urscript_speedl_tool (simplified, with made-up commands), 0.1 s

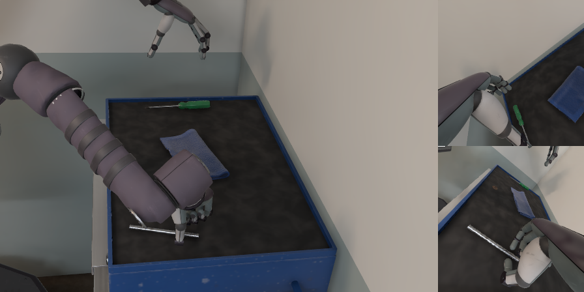R -21 748 831, 0 100 0, 11 0 99, 9, tips 16 24 122, 16 61 123, 7 35 80, -9 33 70, -22 32 62. L -68 559 1303, 0 100 0, -98 0 -18, 114, tips 15 24 137, 21 -109 141, 4 -109 141, -13 -110 136, -28 -111 118. Camera 763, 4 54 84, 100 -7 0

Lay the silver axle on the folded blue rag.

right: speedl(in_tool([0.092, 0.028, 0.015, 0.00, 0.00, 0.09]), a=5)
right: rq_move(235)
right: set_thumb([0.000, 0.000, 0.000])
right: set_index([0.000, 0.000, 0.000])
right: set_middle([0.000, 0.000, 0.000])
right: set_ring([0.000, 0.000, 0.000])
right: set_little([0.000, 0.000, 0.000])
left: speedl(in_tool([0.000, 0.000, 0.000, 0.00, 0.00, 0.00]), a=5)
left: rq_move(0)
left: set_thumb([0.000, 0.000, 0.000])
left: set_index([0.000, 0.000, 0.000])
left: set_middle([0.000, 0.000, 0.000])
left: set_ring([0.000, 0.000, 0.000])
left: set_little([0.000, 0.000, 0.000])
